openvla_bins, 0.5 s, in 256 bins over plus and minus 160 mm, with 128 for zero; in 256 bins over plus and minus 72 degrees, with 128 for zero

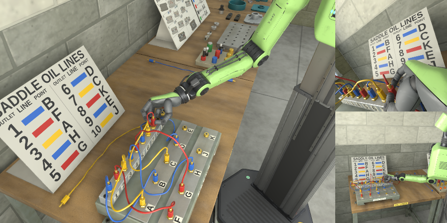R -53 44 860, -31 90 -31, -95 -27 17, 2, tips 19 34 106, 20 57 107, 7 45 62, -10 44 55. Base. Camera 706, 3 -76 -65

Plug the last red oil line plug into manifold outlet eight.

128 129 131 149 132 123 0 129 136 123 130 121 123 128 128 128 128 128 128 128 128 128
